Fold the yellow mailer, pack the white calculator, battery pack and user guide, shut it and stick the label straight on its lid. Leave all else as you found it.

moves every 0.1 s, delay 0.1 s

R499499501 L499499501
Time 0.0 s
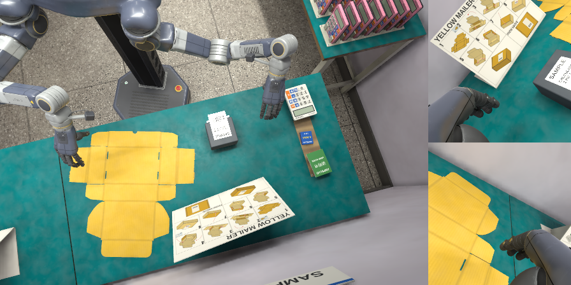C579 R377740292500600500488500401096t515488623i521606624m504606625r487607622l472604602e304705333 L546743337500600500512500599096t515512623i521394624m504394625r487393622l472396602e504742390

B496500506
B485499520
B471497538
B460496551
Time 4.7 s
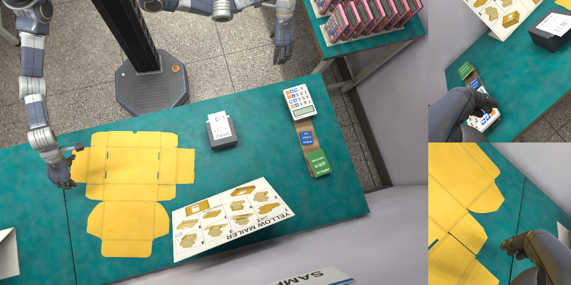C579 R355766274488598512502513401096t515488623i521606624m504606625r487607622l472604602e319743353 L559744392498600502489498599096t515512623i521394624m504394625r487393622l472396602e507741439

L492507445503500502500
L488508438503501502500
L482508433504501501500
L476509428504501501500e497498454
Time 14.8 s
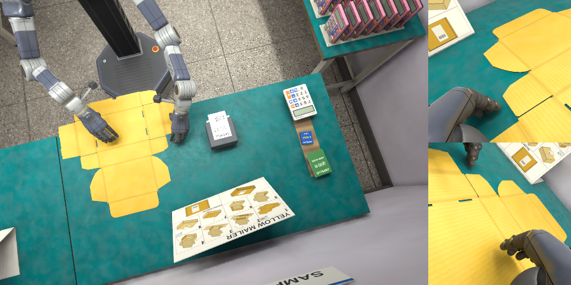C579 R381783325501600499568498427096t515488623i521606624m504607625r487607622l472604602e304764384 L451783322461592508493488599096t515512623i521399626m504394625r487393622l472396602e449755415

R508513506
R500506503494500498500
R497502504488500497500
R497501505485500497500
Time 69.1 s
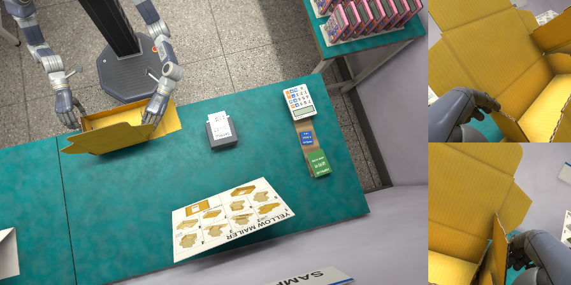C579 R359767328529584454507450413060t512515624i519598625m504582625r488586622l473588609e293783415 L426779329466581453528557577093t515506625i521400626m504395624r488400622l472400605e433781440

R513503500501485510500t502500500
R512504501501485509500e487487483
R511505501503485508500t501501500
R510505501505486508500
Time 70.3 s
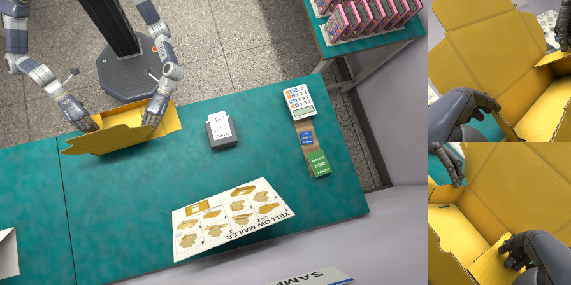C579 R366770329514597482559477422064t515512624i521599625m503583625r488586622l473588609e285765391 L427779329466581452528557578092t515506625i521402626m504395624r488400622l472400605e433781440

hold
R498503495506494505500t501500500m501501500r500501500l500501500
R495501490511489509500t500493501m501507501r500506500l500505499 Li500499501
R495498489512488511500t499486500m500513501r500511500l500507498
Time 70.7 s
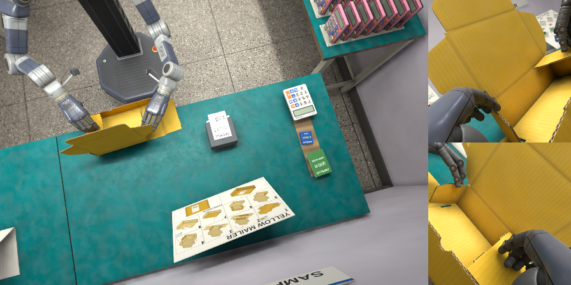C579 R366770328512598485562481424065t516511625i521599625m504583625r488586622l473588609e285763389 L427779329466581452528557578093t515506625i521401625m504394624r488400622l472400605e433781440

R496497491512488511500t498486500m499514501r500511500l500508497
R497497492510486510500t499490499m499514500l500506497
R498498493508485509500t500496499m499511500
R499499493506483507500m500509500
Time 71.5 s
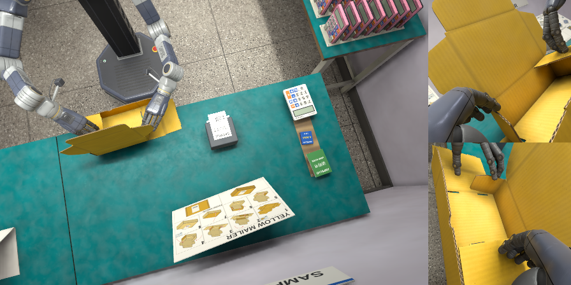C579 R363766323489599505588512454090t515495624i521599625m504601625r488598622l473595607e291745374 L427779329466581452528557577093t515506625i521400626m504394624r488400622l472400605e433781440

hold
R501503499500498500500t500506500i500495500m500497500r500497500l499495502
R501503497500492500500i500494500m500495500r500496500l499494502 L497521503507500499500
R500504495501486499500t500506500i500495500m500494500r500496500l499494502 L496519504504499500500
R500504495500483499500t500506500i500495500m501494501r500496500l500496500e503494496 L495518504503499501500
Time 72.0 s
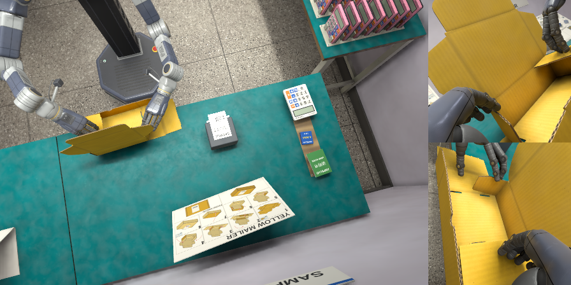C579 R363767322490599504590511459082t515500624i521594625m503599625r488596622l473590609e291745374 L427779329466581452527558577093t515505625i521400626m504394624r488400622l472400605e433782441

R501504495500482498500t500506500i500494500m501494501r500496500l500499499 L495517504502498501500m500536497
R501504495500482497500t500506500m501494501r500496500l499501499 L494515503500498501500m500508500
R501505495500483496500t500506500i500495500m500495500r500496500l499503498 L493513501497498502500t503507499m500480503
R500506495500484494500t500505500i500494500m500495500r500495500l499504498 L493513500497499502500t504509498m501475502
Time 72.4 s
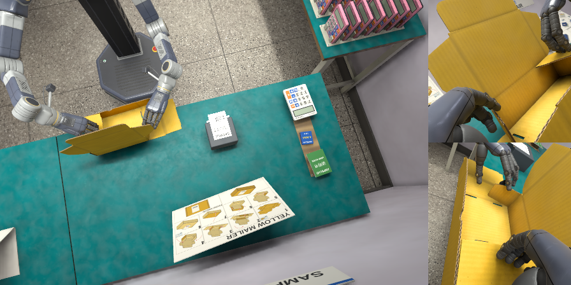C579 R363767320492600501598508483068t515506624i521588625m504590625r488591622l474582611e293742372 L427779331468579449524559577070t512499626i521400626m503429622r488400622l472400605e431784444

R500506496500485492500t500505500m500495500r500495500l499504498 L493513499t505510498m501481501
R500507496500486490500t500504500i500495500m501495500r500495500l499508498 Lt506512498m500490500
R500507496501486489500t500504500i500495500m501495500r500495500 Lt507512498
R500508497502487489500t500504500i500495500m500495500r500495500 Lt507513498
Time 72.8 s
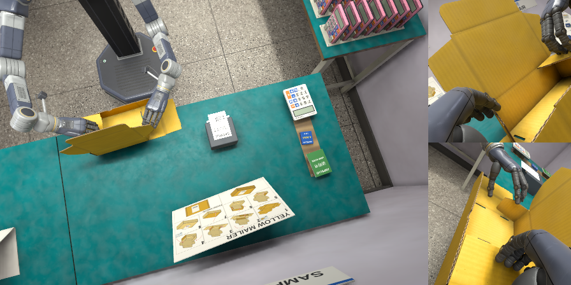C579 R364768318504600500600496505055t515512624i521582625m504583625r488585622l473584611e296743372 L427779331468578447522561576084t512500625i521400626m504402625r488400622l472400605e430784445

R501508498502488488500t500504500i500495500m500496500r500495500 Lt508514497
R501508498503488487500t500504500i500495500m500496501r500495500 Lt509515497
R501509498503489488500t500503500i500495500m500496501r500495500 Lt509516496
R501512500502494495500t500499500i500495500m500496501r500495500 Lt510516496
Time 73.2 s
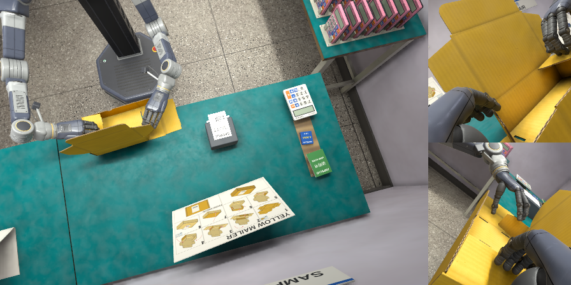C579 R365770317522597505595477523046t515516624i521577625m504577625r488579622l472590609e300743371 L427779331468578447522561576085t512501625i521400626m504401625r488400622l472400605e430784445

R502514501499498503500i500495500m500495500r500495500 Lt511517495
R502515501498499508500i500495500m500495500r500495500
R502515501498500509500i500499500m500501500r500494500 Lt511517495
R501514501497500510500t501509499i500499499m500501500 Lt512518495i500501500m501499500
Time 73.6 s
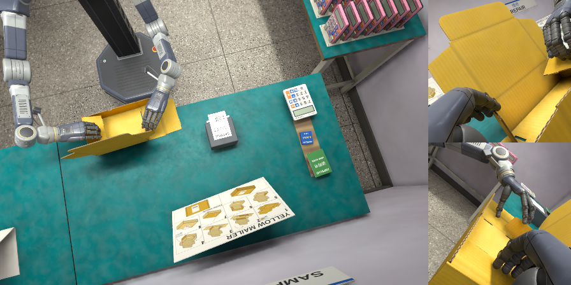C579 R366774317521597506593478529043t515514624i521570625m504572625r488573622l472590609e302742371 L427779331468578446523561576086t512502625i521400626m503401625r488400622l472400605e430784445

R500513501497500511500 Lt512519495
R499511500497500510500i500498500m500498500r500498500 Lt514519495
R500510500497500508500t500507500i500498500e500497499 Lt514520495
R499509500498500506500t500507500i500496500m500498500r500498499
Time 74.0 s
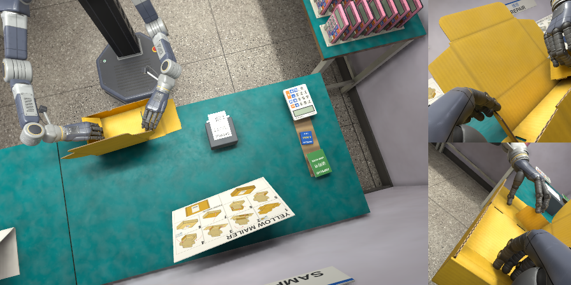C579 R366779316505600502595494529038t515518624i521570625m504572625r488568622l472590609e303741370 L427779331469578446523561576087t513503625i521401625m504401625r488400622l472400605e430784445

R498508500499500504500t500509499i500495499m500497499 Lt514521494i499501500
R498508500t500510499i500495500r500498500
R498508500500500501500t500511498i500495499m500497499r499500500 Lt513522493
R498508500t501511498i500495499m500497500 Lt512522493
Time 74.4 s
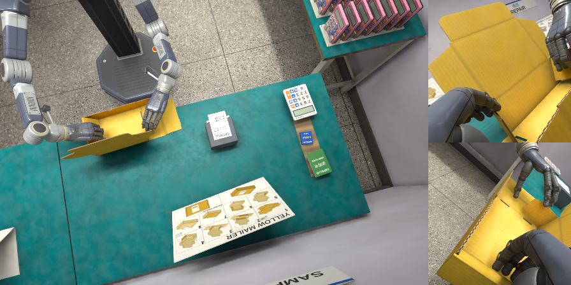C579 R365781316500600500596500529031t515522624i521565624m504569624r488566621l472590609e303740370 L427779331468578446523561576087t514503625i521401625m504401625r488400622l472400605e430784445

R498508500t501512498i500495499m500497500r500499500 Lt512522493
R498508501t501512498i500495499m500497500 Lt512522492i499500500m501498500
R499507501t501513498i500495500m500497500
R499506500t501513497i500495499m500497500r500499500 Lt512523492
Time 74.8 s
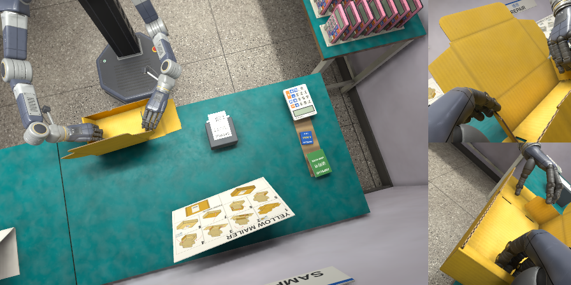C579 R364782316500600500596500529023t515526623i521562624m504566624r488565621l472590609e303741370 L427779331468578446523561576087t515504625i521401625m504401625r488400622l472400605e430784445

R499506500t501514497i499494499m500497500r500498500 Lt513522492
R499506501t501515496i499494498m500496499
R499506501t501515496i500494499l500499500 Lt513520493m501497500
R499505501t502516495i500494498m500497499r500498500
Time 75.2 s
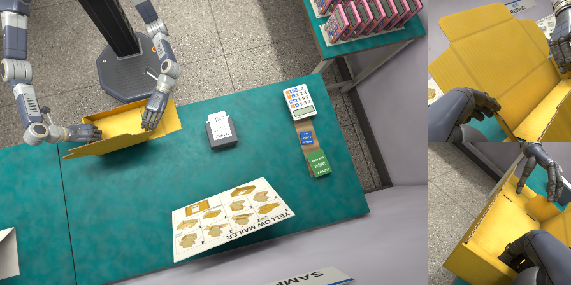C579 R363783316500600500596500529015t515530623i520557623m504562624r488564621l472590609e303741370 L427779331469578446523561576088t515504625i521401625m504401625r488400622l472400605e430784445

R499504500t502516495i500494498m500497499 Lt513518493
R499503500t502516495i499492498r500498499l500498500 Lt513518494i499500500
R499502501t502516495i499491497m500498500r500498499 Lt513517494
R499502500t502517494i500490497m500497500 Lt514516494
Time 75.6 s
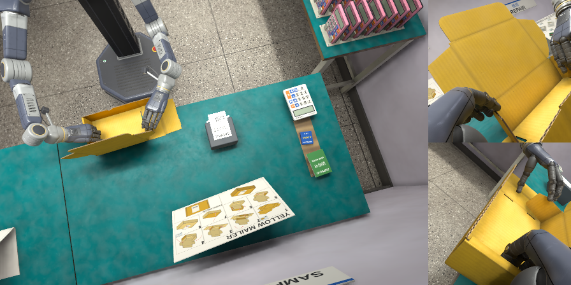C579 R362783315500600500596500529009t515534622i521557623m504559623r488562621l472588609e303741370 L427779331469578446523561576088t515504625i521400625m504401626r488400622l472400605e430784445

R499501500t502518494i500489496m501497500l500498500 Lt514515495
R499500500t502518493i500488496m501496499r500499500 Lm501498499
R498500500t502520492i499486495m500495498 Lt511515495
R499500501t502521491i499485494m500494498r500499500l500498500 Lt510516495
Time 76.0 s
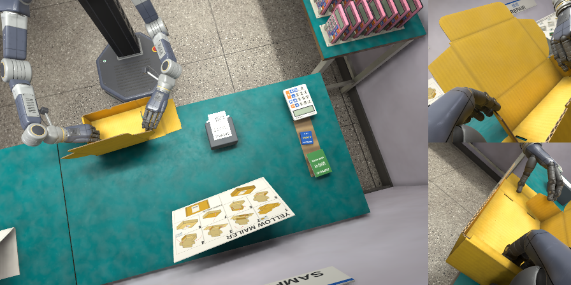C579 R361783315500600500596500529005t515537622i521556624m505557623r488560620l472585609e302741370 L427779331469578446523561576088t516503625i521400625m504400625r488400622l472400605e430784445

R499500501t502522491i498484493m500493498r500499500 Lt509516495
R499499500t503524490i498483493r500499500l500498500 Lt506516495
R499499500t503525489i499482492m500492497r500499500l500498500 Lt505515495i499501500
Rt504526488i500480491m501491496r500498500 Lt507516495
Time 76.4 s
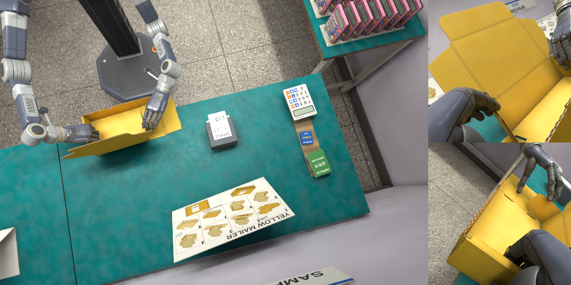C579 R361783315500600500596500529004t515537622i519556625m504556624r488559620l472583609e302741370 L427779331469578446523561576088t515502624i521400625m504400625r488400622l472400605e430784445

Lt502515496i499502500m501499501
R499500500t501528487m501491495r500498500l500498500 Lt501515496
Lt503515496m500500501
Lt503515495
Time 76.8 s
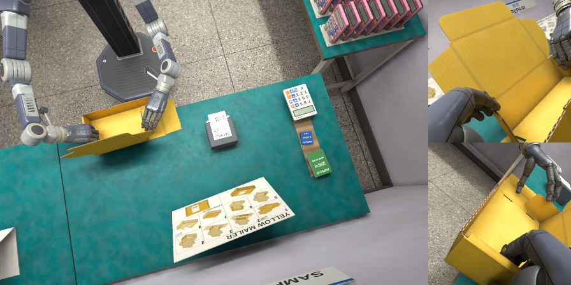C579 R361783315500600500596500529004t517537623i525555625m505556624r488557620l472581609e302741370 L427779331468578446522561576088t513503624i521400625m504400625r488400622l472400605e429784445

Ri494480491m500490495r500498499l500498500 Lt504515496m501500500
hold
R499504500
R499508500i496479490l500498500 Li500502501
R499510500
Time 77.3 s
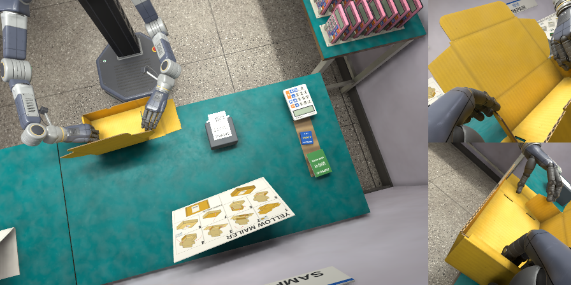C579 R361783315501600500596499529004t517537623i523555625m505555624r488556620l472578609e302741370 L426779331468578446522561576088t512503624i521400625m503400625r488400622l472400605e429784445

R499513499
R499513499i499480490l500498500 Lt505515496i499503501m502500500
Rt503529485i500482491m499493497
Lm502501500
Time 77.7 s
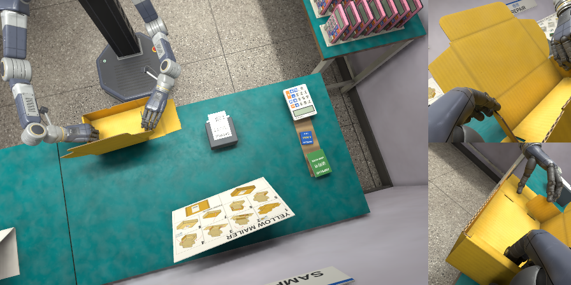C579 R361783316501600500596499529003t516537623i520555625m505555624r488556620l472576609e302741371 L426779331468578446522561576088t512503624i521400626m504400625r488400622l472400605e429784445

R499513498i501482492l500498500
hold
Li499503500
Rt502522491i501485494m501494498r500499500l500499500
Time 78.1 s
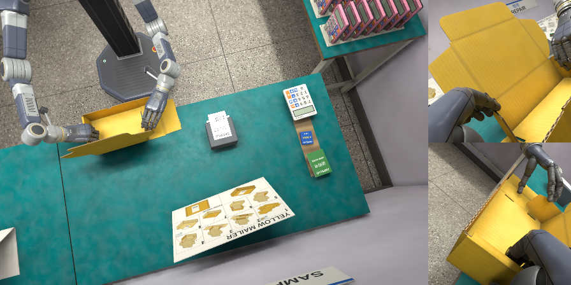C579 R361783316501600499595499530003t516538622i519555625m504556624r488556620l472574609e302741371 L426779331468578446522561576087t512503624i521400626m504401625r488400622l472400605e429784445

R499509499t500508497i500495498m500498499 Li499503500
R499506499t500499500i499501500m500501500r500501500l500502500
R500504499t500498500i499502500m500502500r500502500l500503500
R500498499t500497500i499503500m500503500r500504500l500505500 Lm501500500
R500482499t500496500i499504500m500504500r500504500l500505500
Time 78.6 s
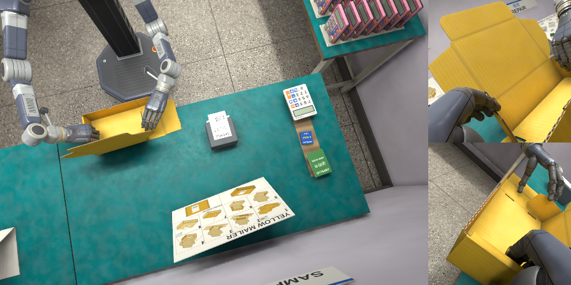C579 R361784315500600500596500530007t516535622i518558625m504558624r488558620l472575609e303742371 L427779331468578446522561576087t513503624i521401625m504401625r488400622l472400605e429784445

R500467499t499492501i501509499m500508500r500507501l500504500
R500462499500501500500t499494502i502508500m500507501r500506501l501500500
R499465497i503505500r500505501l501497500e499479494
R493478494t500498501l500495500
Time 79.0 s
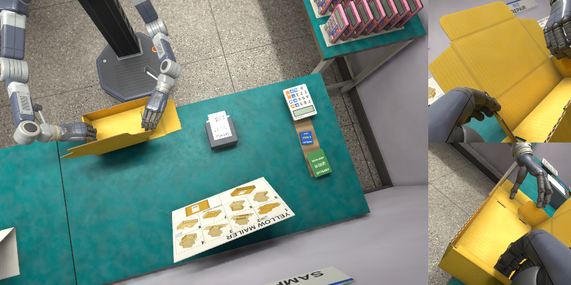C579 R361770315500600500596500529024t515528624i519567625m504566625r487565621l472579609e302734368 L426779331468578446522561576087t513503624i521401625m504401625r488400622l472400605e429784445

R488492493r500502500l500494500 Lm501499500
R490502495r500501500l500493500
R496506498
R500509500 Li499501501
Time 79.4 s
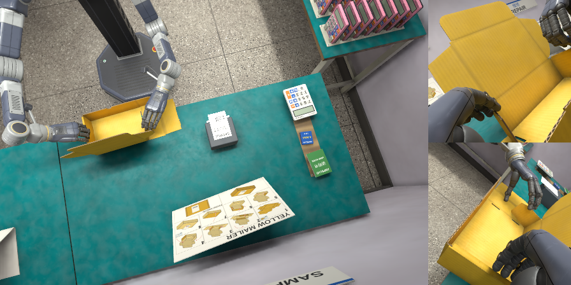C579 R357767312500600500596500528025t515527624i520567625m504567625r487568621l472573609e301732368 L426779331468578446522561576087t512503624i521401625m504401625r488400622l472400605e429784445

R501509500
R500512500i501502501 Lm501499500
R499514499m500501501
R498514499i501504502m500502501
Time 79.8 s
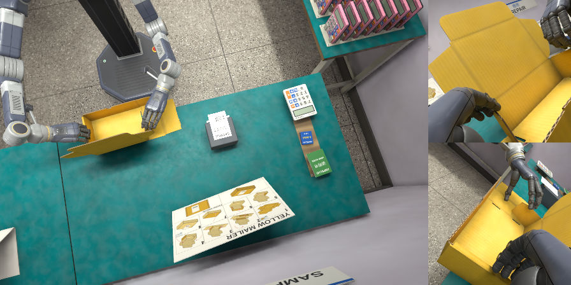C579 R358768313501600500596499529024t515527624i521565624m504566624r487568621l472570609e301733368 L426779331468578446522561576087t512503624i521400626m504401625r488400622l472400605e429784445

Rm500503501 Lm501498500
Ri501505502
Ri501506503m500504502 Li498502500
Ri501507503
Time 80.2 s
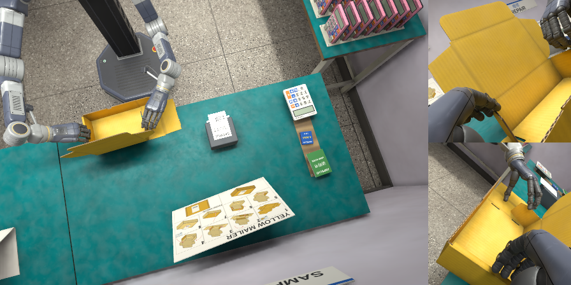C579 R358768312502600500596498529024t515527624i521564624m504566624r487568621l472570609e302733368 L426779331468578446522561576087t512503624i521401626m504401625r488400622l472400605e429784445

Rm500504502
Ri500508502 Li499502500
hold
Ri500508502
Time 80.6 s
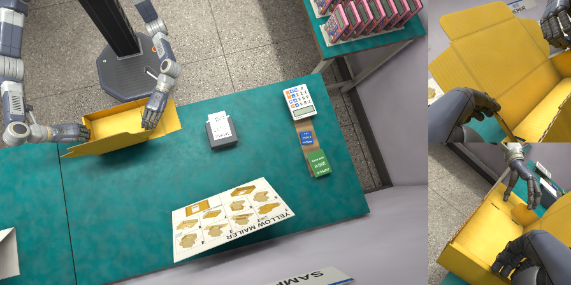C579 R358768312502600500596498528025t515527624i521565625m504567625r487568621l472570609e302733368 L426779331468578446522561576086t512503624i521401625m504401625r488400622l472400605e429784445

Rm500503501 Li499502500
Ri500508502
Ri500509502
Li499501500m501497500
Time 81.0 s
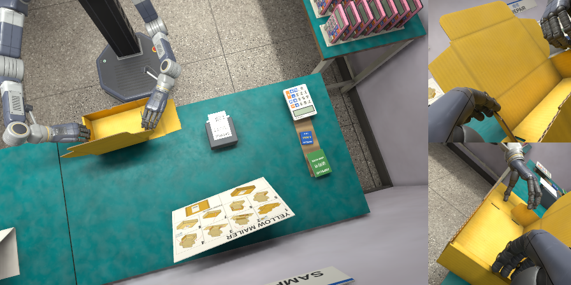C579 R358768312502600500596498528025t515527624i521566625m504568625r487568621l472570609e302733368 L426779331468578446522561576086t512502624i521401625m504401625r488400622l472400605e429784445

hold
Ri501509502
hold
Ri501510501 L494514498503503501500t505520494i499497500m501489499r500494500l500495497
